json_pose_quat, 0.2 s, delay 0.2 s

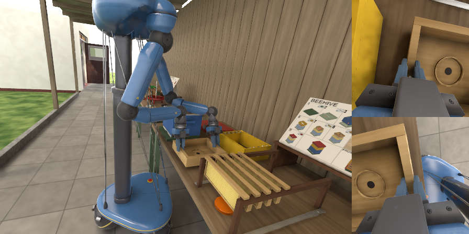R 233 -200 765, 4 -24 -97, -98 -18 0, 18. L 480 -158 768, 8 -46 -88, -98 -18 0, 18. Base. Camera 14 -1052 1227, 19 94 -29, 98 -17 9
{"right": {"position": [0.233, -0.200, 0.765], "rotation": [0.078, 0.761, -0.637, 0.094], "gripper": 0.018}, "left": {"position": [0.480, -0.158, 0.768], "rotation": [0.157, 0.744, -0.623, 0.185], "gripper": 0.018}, "base": [0.000, 0.000, 0.000]}

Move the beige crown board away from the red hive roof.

{"right": {"position": [0.233, -0.201, 0.750], "rotation": [0.079, 0.761, -0.637, 0.094], "gripper": 0.000}, "left": {"position": [0.481, -0.158, 0.754], "rotation": [0.155, 0.743, -0.625, 0.183], "gripper": 0.000}}
